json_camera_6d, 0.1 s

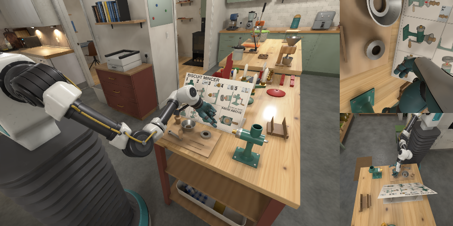R 225 55 781, 68 73 -9, 23 -10 97, 74, tips 15 2 124, 24 91 125, 7 91 125, -10 40 66, -21 39 59. Base. Camera 1492, -8 -82 -56
{"arm": {"position": [0.225, 0.055, 0.781], "rotation": [-0.695, 0.678, 0.240, 0.234, -0.102, 0.967], "gripper": 0.074, "thumb": [0.015, 0.002, 0.124], "index": [0.024, 0.091, 0.125], "middle": [0.007, 0.091, 0.125], "ring": [-0.010, 0.040, 0.066], "little": [-0.021, 0.039, 0.059]}, "base": [0.000, 0.000, 0.000]}

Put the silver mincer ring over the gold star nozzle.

{"arm": {"position": [0.222, 0.052, 0.789], "rotation": [-0.776, 0.564, 0.282, 0.207, -0.194, 0.959], "gripper": 0.074, "thumb": [0.015, 0.002, 0.124], "index": [0.024, 0.091, 0.125], "middle": [0.007, 0.091, 0.125], "ring": [-0.010, 0.040, 0.066], "little": [-0.021, 0.039, 0.059]}, "base": [0.000, 0.000, 0.000]}
